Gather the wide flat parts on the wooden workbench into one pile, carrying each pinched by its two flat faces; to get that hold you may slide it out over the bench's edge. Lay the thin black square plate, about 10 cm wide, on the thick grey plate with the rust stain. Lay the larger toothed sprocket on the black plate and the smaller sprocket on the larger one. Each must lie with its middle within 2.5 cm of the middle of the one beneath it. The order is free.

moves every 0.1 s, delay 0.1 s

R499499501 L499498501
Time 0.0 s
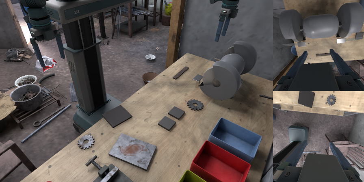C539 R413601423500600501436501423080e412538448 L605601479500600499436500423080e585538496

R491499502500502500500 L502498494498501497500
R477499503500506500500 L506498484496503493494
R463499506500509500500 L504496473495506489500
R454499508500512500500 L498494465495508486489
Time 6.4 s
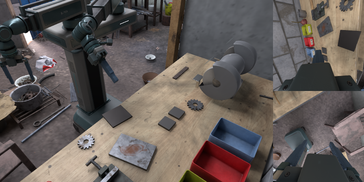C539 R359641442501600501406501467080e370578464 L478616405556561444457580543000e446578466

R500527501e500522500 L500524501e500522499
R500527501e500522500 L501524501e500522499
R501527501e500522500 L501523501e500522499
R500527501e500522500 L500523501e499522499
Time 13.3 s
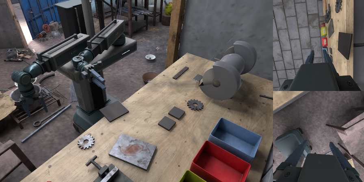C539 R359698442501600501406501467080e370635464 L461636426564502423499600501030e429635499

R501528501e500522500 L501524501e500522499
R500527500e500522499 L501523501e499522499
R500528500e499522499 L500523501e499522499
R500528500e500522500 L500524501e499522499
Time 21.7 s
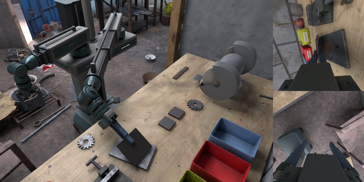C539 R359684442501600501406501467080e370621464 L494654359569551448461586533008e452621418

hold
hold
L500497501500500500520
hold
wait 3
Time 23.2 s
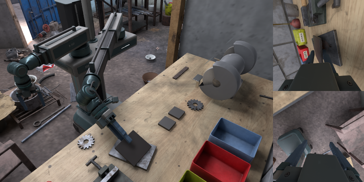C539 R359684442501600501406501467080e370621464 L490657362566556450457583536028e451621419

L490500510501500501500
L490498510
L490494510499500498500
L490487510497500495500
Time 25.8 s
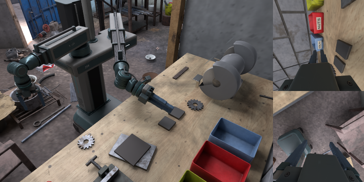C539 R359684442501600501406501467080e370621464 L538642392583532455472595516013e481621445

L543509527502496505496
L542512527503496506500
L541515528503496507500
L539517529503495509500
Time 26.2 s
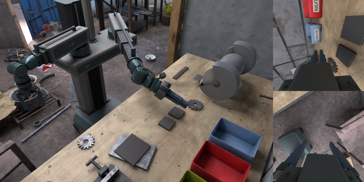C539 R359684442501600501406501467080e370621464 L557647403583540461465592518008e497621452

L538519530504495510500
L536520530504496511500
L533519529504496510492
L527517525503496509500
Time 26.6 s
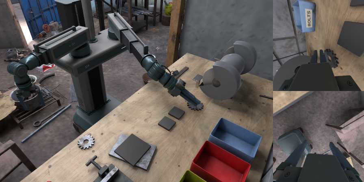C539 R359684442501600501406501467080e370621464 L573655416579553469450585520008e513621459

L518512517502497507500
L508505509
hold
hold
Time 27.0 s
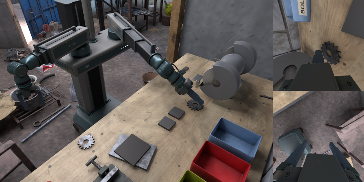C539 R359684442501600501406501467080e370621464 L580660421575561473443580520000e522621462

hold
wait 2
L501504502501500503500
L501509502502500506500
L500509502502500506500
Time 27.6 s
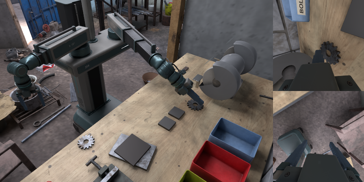C539 R359684442501600501406501467080e370621464 L580661422573563474441578521000e523621462

L498505503501500504500
L493503506
L487503509
L482503512
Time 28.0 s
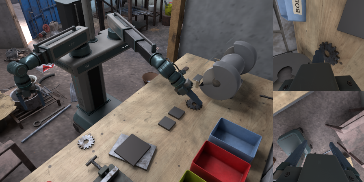C539 R359684442501600501406501467080e370621464 L577662423571566474438575522000e524621462

L477503515
L473503516
L471503516
L469503516
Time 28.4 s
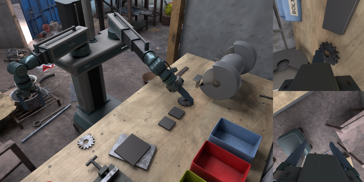C539 R359684442501600501406501467080e370621464 L567662429571565474439576522000e515621468

L467503516
L468503516
L468503515
L467503515
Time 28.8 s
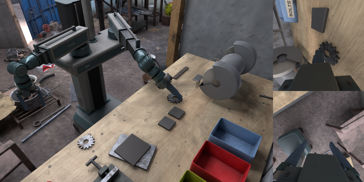C539 R359684442501600501406501467080e370621464 L554662435571565474439576522000e503621475

L466503514
L466503514
L467503514
L467503513
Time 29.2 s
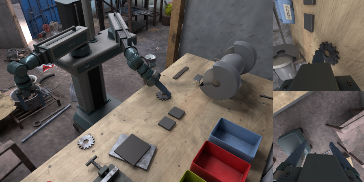C539 R359684442501600501406501467080e370621464 L540662441571565474439576522000e491621481

L467503512
L466503512
L465503512
L466503512
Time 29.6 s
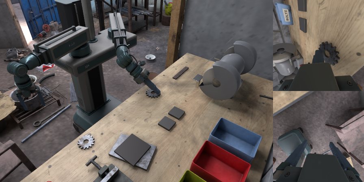C539 R359684442501600501406501467080e370621464 L526662446571565474439576522000e480621487

L467503511
L471503509
L476503508
L483503506
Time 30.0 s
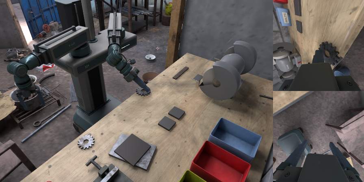C539 R359684442501600501406501467080e370621464 L514662450571565474439576522000e469621491

L490502504
L498499501500500500500
L503494499499501497510
L502484501497502492507
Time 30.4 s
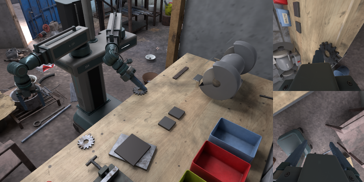C539 R359684442501600501406501467080e370621464 L511662451572564474439576522000e465621493

L497477504495503489510
L493472507494503486500
L491469507494504485511
L489468507494504485500
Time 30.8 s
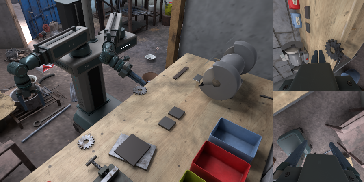C539 R359684442501600501406501467080e370621464 L509653452581549467454587519004e460621498

L488467507493504485516
L486466508493504485500
L484465509493504485505
L481465509493504486500
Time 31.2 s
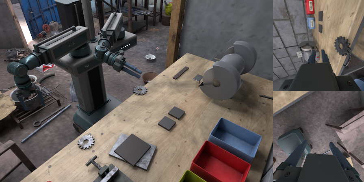C539 R359684442501600501406501467080e370621464 L503639455587528458475596512025e453621506

L480465509493504486505
L479465510493504486500
L480468510493504488500
L487479507495502492500
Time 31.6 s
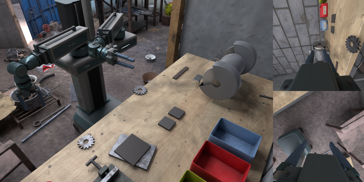C539 R359684442501600501406501467080e370621464 L494625459587505451496600503030e445621514

hold
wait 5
L501500501
hold
hold
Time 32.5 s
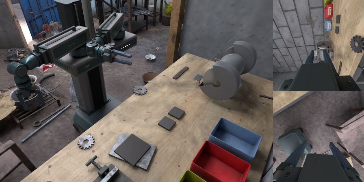C539 R359684442501600501406501467080e370621464 L492622460587500450500600500030e443621516

hold
R501502501e500503500 L501502501e501503501
R501507501e500509500 L501508501e501509501
R500514501e500515500 L501514501e500515501
R500519501e500520500 L501520501e500520501
R500524501e500522500 L501525501e500522501
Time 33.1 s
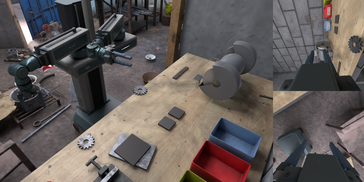C539 R359688442501600501406501467080e370625464 L492625460587500450500600500030e443625516

R501528501e500523500 L500529501e500523501
R501528500e500522500 L500528501e500522501
R501527500e500522500 L500525501e500522501
R500528501e500522500 L501524501e500522501
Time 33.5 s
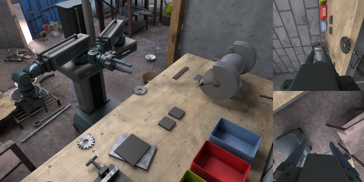C539 R359698442501600501406501467080e370635464 L492636460587502450499600501030e443635516

R500527501e500522500 L501523501e500522501
R500528501e500522500 L501524501e500522501
R501527501e500522500 L500524501e500522501
R501528501e500522500 L500524501e500522501
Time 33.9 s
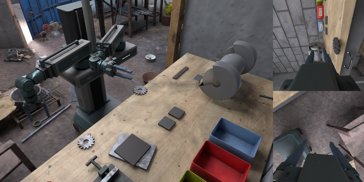C539 R359708442501600501406501467080e370645464 L492646460587501450499600501030e443645516

R500527500e500522500 L501524501e500522501
R500527500e500522500 L501524501e501522501
R500528501e500522500 L501524501e500522501
R501527501e500522500 L500523501e500522501
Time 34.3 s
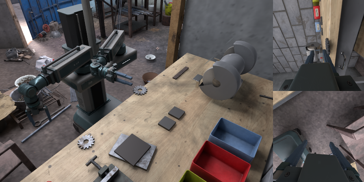C539 R359718442501600501406501467080e370655464 L492656460587502450499600501030e443655516

R501523501e500522500 L500520501e500522501
R500518501e500519500 L500515501e500519501
R500509501e500511500 L501508501e500511500
hold
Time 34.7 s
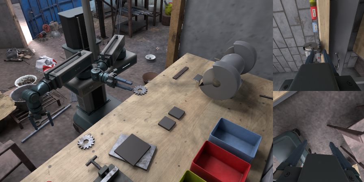C539 R359727442501600501406501467080e370664464 L492665460587500450500600500030e443664516

hold
hold
hold
L509499496
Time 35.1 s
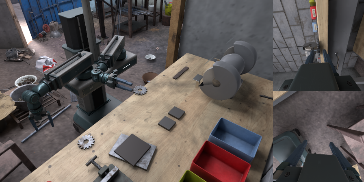C539 R359728442501600501406501467080e370665464 L492665460587500450500600500030e443665516

L518499492500500500492
L520499491
L515499493
L509499496
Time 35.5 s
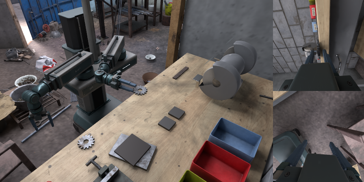C539 R359728442501600501406501467080e370665464 L498665456587500450500600500030e448665513

hold
hold
L500499501500500500478
hold
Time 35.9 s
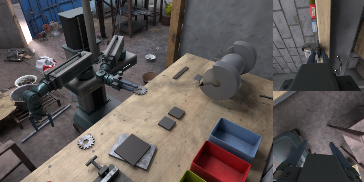C539 R359728442501600501406501467080e370665464 L500665456587500450500600500015e449665512

hold
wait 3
R500497500 L501497501
R500493500e500494500 L501493501e500494500
R501487501e500489500 L500487501e500489500
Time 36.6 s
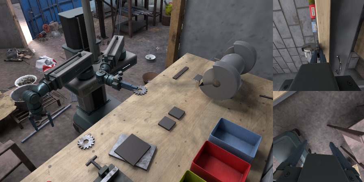C539 R359728442501600501406501467080e370665464 L500665456587500450500600500008e449665512

R501481501e500483500 L500481501e500483500
R500476501e500479500 L500475501e500479500
R500471501e500478500 L501470501e501478500
R500470501e500478500 L501469501e501478501
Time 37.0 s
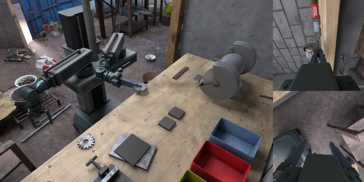C539 R359721442501600501406501467080e370658464 L500658456587500450500600500008e449658512

R500470500e500478500 L501471501e500478501
R500470500e500478500 L500474501e500478501
R501469501e500478500 L500473501e500478501
R501470501e500478501 L500473501e500478501
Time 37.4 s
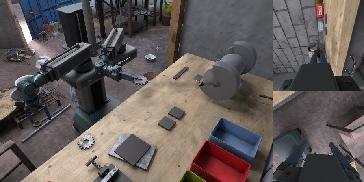C539 R359711442501600501406501467080e370648464 L500648456587499450501600500008e449648512

R500469501e500478500 L501473501e500478501
R500470501e500478500 L501474501e500478501
R500469501e500478500 L500473501e500478501
R501470501e500478500 L500473501e500478501
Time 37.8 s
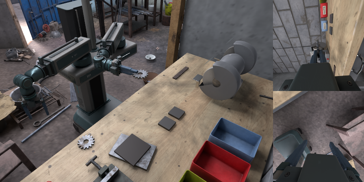C539 R359701442501600501406501467080e370638464 L500637455587498450501600499008e449638512

R501469501e500478500 L501473501e500478501
R500470501e500478500 L501474502e501478501
R500470501e500478500 L500474502e500478501
R500472501e500478500 L500476501e500478501
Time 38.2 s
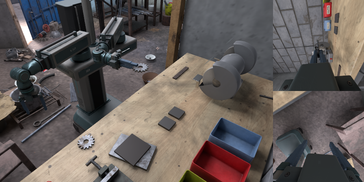C539 R359691442501600501406501467080e370628464 L500627456587499450501600499008e449628512

R501477501e500479500 L501481501e500479500
R501485500e500486500 L501487501e500486500
hold
R500499501
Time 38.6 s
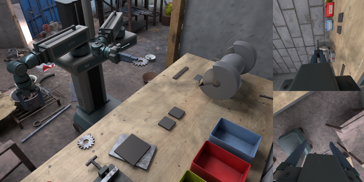C539 R359682442501600501406501467080e370620464 L500620456587500450500600500008e449620512

hold
hold
L500498499
L501499487500501500500
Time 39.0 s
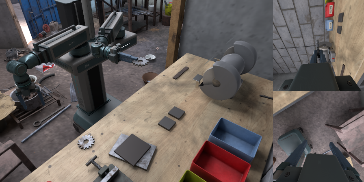C539 R359683442501600501406501467080e370620464 L500620455587500450500600500008e449620512

L501500472500502501500
L502503458500502502500
L501505450501502502500
L501506447502503502500
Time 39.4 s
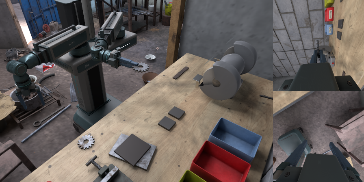C539 R359683442501600501406501467080e370620464 L500621442586502448498600501008e450620502

L501507447502503503500
L501508447502503504500
L500509448502503504500
L500510448503503504500
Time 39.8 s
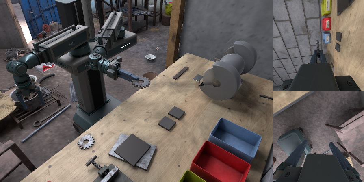C539 R359683442501600501406501467080e370620464 L500625418583509445493600505008e451620481

L500512448503503505500
L499513448504503505500
L499514449504503506500
L498515449504503507500
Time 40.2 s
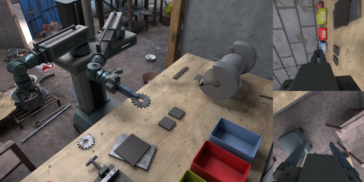C539 R359683442501600501406501467080e370620464 L500632395580518443485598511008e452620459

L497517450505503507500
L495520451506503508500
L494522454507503509500
L493523460507502510500
